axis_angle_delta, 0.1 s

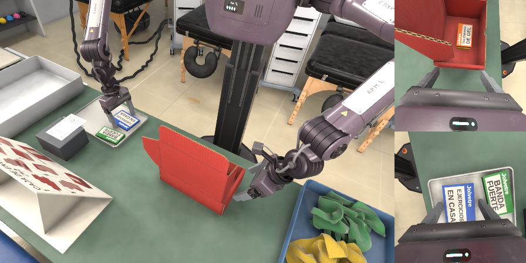R 360 -362 800, 4 26 -97, 98 -18 -1, 87. L 499 177 890, -7 -50 -86, -99 14 0, 100. Base. Camera 927 169 1508, -65 -24 -72, -40 91 6

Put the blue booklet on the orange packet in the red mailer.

right position: -0.1 0.0 0.0; rotation: -0.78 -0.62 0.00 0.4; gripper: 6.3
left position: 0.0 0.0 0.0; rotation: -0.96 0.29 0.07 0.1
base: 0.0 0.0 0.0
